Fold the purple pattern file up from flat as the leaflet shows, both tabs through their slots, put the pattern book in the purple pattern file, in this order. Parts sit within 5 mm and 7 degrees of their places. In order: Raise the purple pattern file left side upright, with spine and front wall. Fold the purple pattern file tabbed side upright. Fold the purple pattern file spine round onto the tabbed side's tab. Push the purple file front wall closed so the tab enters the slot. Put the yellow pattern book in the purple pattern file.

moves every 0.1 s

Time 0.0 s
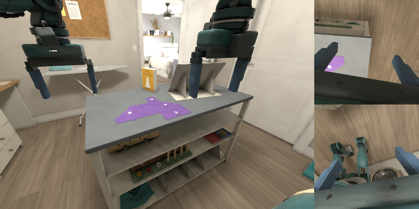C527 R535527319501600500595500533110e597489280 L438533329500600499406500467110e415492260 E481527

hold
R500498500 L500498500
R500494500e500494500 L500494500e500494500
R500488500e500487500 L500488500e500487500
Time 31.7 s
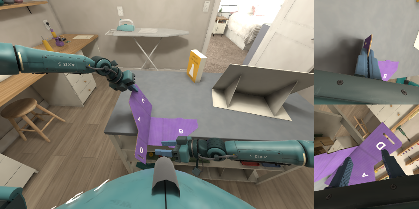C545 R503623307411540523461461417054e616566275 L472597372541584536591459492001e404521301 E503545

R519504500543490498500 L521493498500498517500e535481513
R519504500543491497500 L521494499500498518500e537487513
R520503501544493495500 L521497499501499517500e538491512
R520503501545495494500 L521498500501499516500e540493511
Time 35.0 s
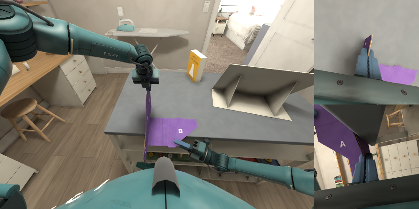C545 R521635321410500544500600500001e613584262 L487594372502593538600500495001e431513309 E503545

R500498500499500491500
R499495500500500487500
R499492500500500483500e512480502
R498491499500500481500e512478504
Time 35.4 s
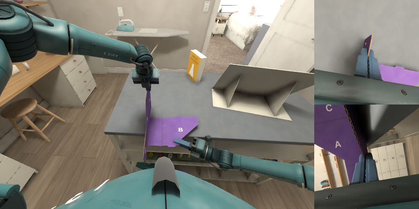C545 R521633321411514544515599500001e618577262 L487594372502593537600500495001e431513309 E503545

R497492499499500481500e509484501
R497492500499499481500e506492497
R496493500500499481500e503497497 L501501500500501500500
R494494499500500482500 L502500500500504500500
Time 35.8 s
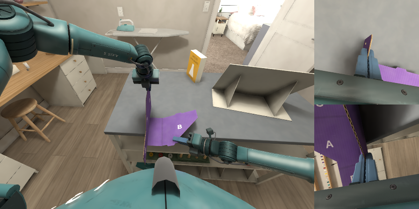C545 R519628321420542544546589499001e621573261 L487594372502593537600500495001e431513309 E503545

R494494499500499482500 L504501500500509500500
R494494500500499481500 L506501499500514500500
R493495500499499481500 L507500499500517500500
R493495500499499481500 L507500498500518500500
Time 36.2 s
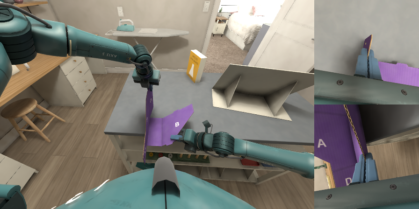C545 R517625321435563543569572498001e618574265 L490594372509593536597500476001e429515310 E503545

R493496500500499481500 L507500498501519500500
R492497500500499481500 L507500498500519500500
R491497500499499481500 L506500498500519500500
R491498499499499481500e473497533 L506500497500519500500
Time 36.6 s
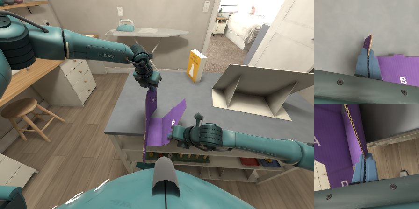C545 R514622321456578543586550498001e610575276 L493594370519593532586500450001e426518310 E503545

R491499499500499481500e470493535 L506500496501520500500
R491500499500499481500 L505500496501519500500
R491501499499498481500 L504500496500519501500
R490502499499498481500 L504501496500520501500
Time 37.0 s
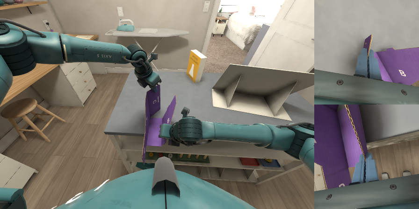C545 R510620321479588543597524497001e596572290 L496594368528593526568500427001e424522310 E503545

R490503499500499482500 L503500496501520501500
R492504499500499485500 L502500496501519501500
R494505499500498488500 L502501496500519501500
R497505498500498493500 L501501495500520502500
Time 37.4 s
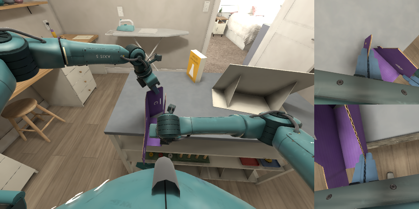C545 R507620321498591542600504497001e582571298 L498594365534592518548499412001e422526311 E503545

R499505498 L501501495501519502500
L499501497501515502500
L499501499500512502500
L498501501500507501500
